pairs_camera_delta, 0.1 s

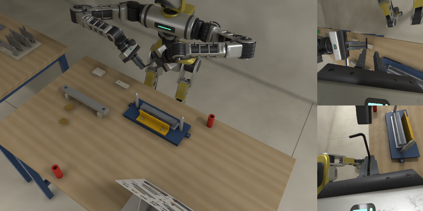R -85 -203 1414, 62 70 35, -44 69 -58, 4. L -18 -203 1342, -49 14 86, 54 82 17, 22. Base. Camera 1119, 1 -64 -77

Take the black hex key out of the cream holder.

R: position x=+0 y=+0 z=+0 grip=-4 | L: position x=+2 y=-11 z=+1 rotation rx=+2.6 ry=-11.2 rz=-9.5 | base forward=+0 left=+0 turn_left=+0.0
